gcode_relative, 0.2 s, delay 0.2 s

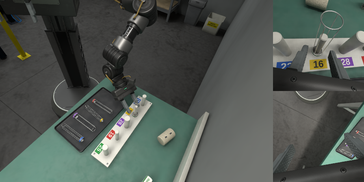R 387 14 364, 0 0 -100, 0 100 0, 110. L 624 453 54, 59 43 -68, 58 -82 -1, 46. Camera 1002 361 679, -60 15 -78, 13 99 10

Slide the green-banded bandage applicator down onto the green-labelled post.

T2 G91 G1 X5.6 Y4.0 Z-7.9
